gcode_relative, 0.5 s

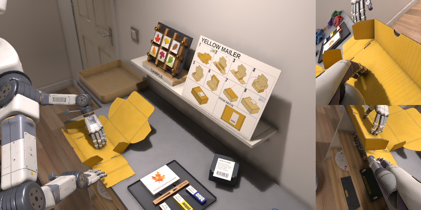R 205 -271 847, 0 -1 -100, 77 64 -1, 29, tips 56 104 74, 27 143 97, 4 153 102, -18 144 98, -40 123 85. L 383 23 835, 1 -3 -100, 10 99 -3, 96, tips 16 10 122, 21 -105 124, 4 -107 125, -13 -107 121, -28 -105 102. Base. Camera -53 -1118 1899, 49 65 -58, 79 -61 -1

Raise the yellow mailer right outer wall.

T1 G91 G1 X-37.7 Y21.6 Z-50.9 A6.5 B-7.1 C-9.5 S29.2
T2 G91 G1 X0.0 Y0.0 Z0.0 A0.0 B0.0 C0.0 S85.9
